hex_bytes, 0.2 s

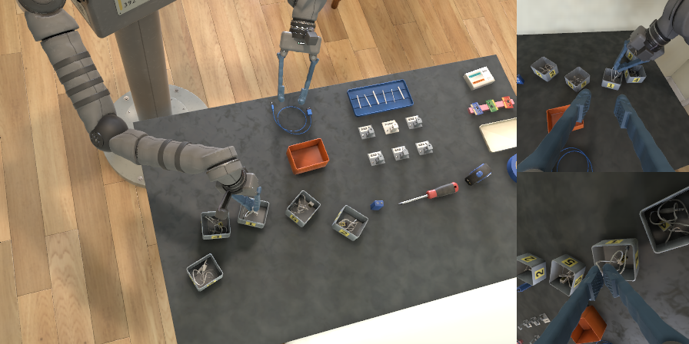R 121 1315 389, 38 92 -12, -90 40 16, 0. L 203 1128 630, -7 61 -79, -100 0 9, 36. Camera 2226, 10 93 35, 99 -10 0

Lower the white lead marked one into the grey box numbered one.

7DC8399167DD7DE332FFF800800800800800800B5A
